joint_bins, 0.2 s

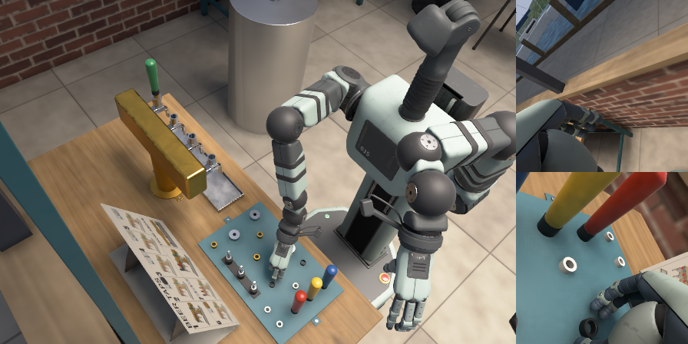R joints 109 -10 28 108 13 33 -18, 439 19 14, 0 -1 -100, 84 54 0, 30, tips 13 18 104, 20 60 105, 5 61 105, -8 34 56. L joints 166 4 15 72 72 -48 -12, 498 304 541, 1 0 -100, -66 -75 0, 81, tips 13 10 103, 18 -89 104, 3 -89 105, -11 -90 102. Torso joints 690. Base. Camera 866 338 1237, -39 -43 -81, -80 60 7

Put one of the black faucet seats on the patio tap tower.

126 130 130 127 130 129 126 93 128 128 128 128 128 128 128 128 128 128 128 128 128 128 128 128 128 128 128 255 128 128 128 128 128 128 128 128 128 128 128 128 128 128 128 128
